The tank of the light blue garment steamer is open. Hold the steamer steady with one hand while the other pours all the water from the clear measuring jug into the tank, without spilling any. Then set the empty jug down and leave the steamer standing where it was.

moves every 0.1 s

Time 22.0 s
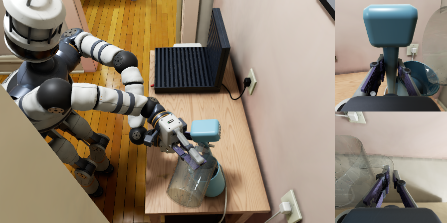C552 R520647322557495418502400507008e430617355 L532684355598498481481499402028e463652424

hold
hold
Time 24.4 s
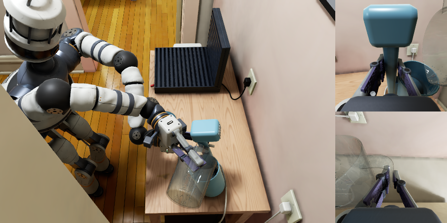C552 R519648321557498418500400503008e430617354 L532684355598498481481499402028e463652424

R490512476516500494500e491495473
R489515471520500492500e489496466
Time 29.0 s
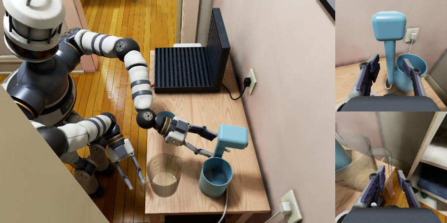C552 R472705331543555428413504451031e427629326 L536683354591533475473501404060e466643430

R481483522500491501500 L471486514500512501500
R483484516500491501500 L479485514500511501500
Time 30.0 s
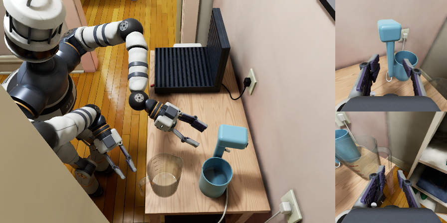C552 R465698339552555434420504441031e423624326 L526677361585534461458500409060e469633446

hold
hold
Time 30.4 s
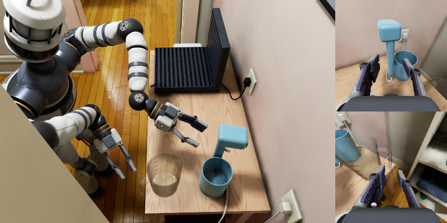C552 R465698339552555434420504441031e423624326 L526677361585534461458500409060e469633446

hold
hold
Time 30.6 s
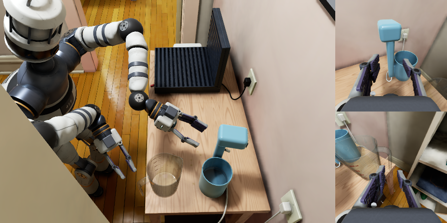C552 R465698339552555434420504441031e423624326 L526677361585534461458500409060e469633446

hold
hold
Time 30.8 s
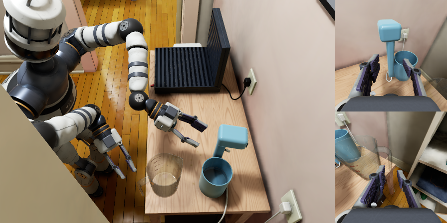C552 R465698339552555434420504441031e423624326 L526677361585534461458500409060e469633446

hold
hold
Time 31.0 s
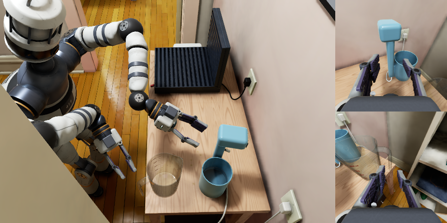C552 R465698339552555434420504441031e423624326 L526677361585534461458500409060e469633446

done
